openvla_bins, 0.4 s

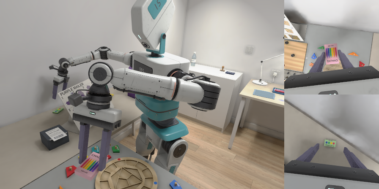R -627 -2 1404, -33 83 44, 22 -39 90, 106. L -144 196 538, -14 98 15, -93 -18 32, 55. Base. Camera 734, 4 -91 -40

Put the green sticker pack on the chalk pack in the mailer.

110 168 151 128 128 128 212 128 128 128 128 128 128 105 128 128 128
